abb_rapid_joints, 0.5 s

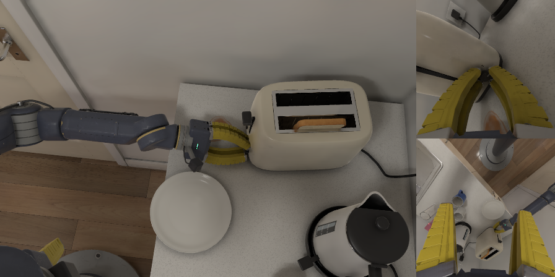R joints 117 34 -67 124 -98 135 -129, 339 -137 430, 0 0 -100, 0 100 0, 110. L joints 39 21 -49 89 -157 28 -48, 759 1 38, 75 -62 -23, -52 -35 -78, 14. Camera 492 -231 988, 20 30 -93, 83 -56 -1
T_ROB_R: MoveAbsJ [117.3,33.9,-66.7,123.7,-98.1,134.5,-129.1], vmax, fine, tool0;
T_ROB_R: g_MoveTo 110.1;
T_ROB_L: MoveAbsJ [39.3,21.1,-48.9,88.5,-157.4,28.3,-47.5], vmax, fine, tool0;
T_ROB_L: g_MoveTo 14.0;

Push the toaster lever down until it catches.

T_ROB_L: MoveAbsJ [36.2,23.1,-45.4,94.8,-157.5,31.6,-44.7], vmax, fine, tool0;
T_ROB_L: g_MoveTo 8.3;
